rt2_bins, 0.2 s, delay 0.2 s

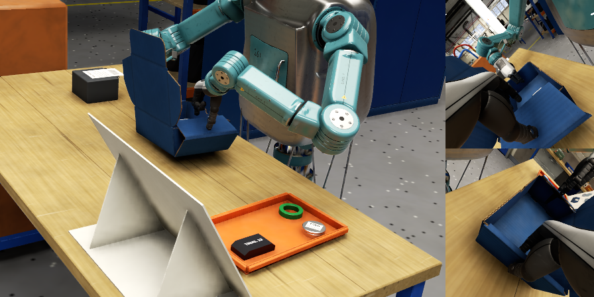R 402 -121 41, 0 -11 -99, -1 99 -11, 2, tips 14 33 125, 17 53 123, 6 46 64. L 398 114 128, 0 -17 -99, -1 99 -17, 36, tips 15 -12 125, 15 -82 125, 6 -43 74. Base. Camera 1207 1557 765, -48 -78 -40, -87 48 9

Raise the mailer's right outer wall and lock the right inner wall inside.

0 128 129 127 128 128 128 254 128 128 128 128 128 128 128 128 128 127 151 126 96 129 128 158 128 128 128 128 128 128 128 128 128 128 128 128
